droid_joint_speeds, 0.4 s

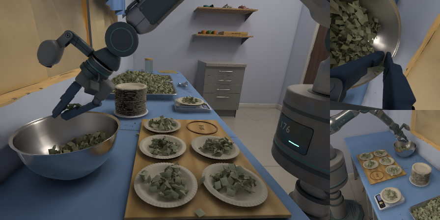R joints -5 56 76 -3 5 93, 860 71 166, 67 5 -74, 74 6 67, 4. Torso joints 220. Base. Camera 617 531 342, -6 -94 -33, -100 5 3

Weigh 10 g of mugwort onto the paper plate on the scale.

[0.00, 0.07, -0.34, 0.12, 0.67, -0.12, 0.92, 0.000, 0.000, 0.000, 0.000]
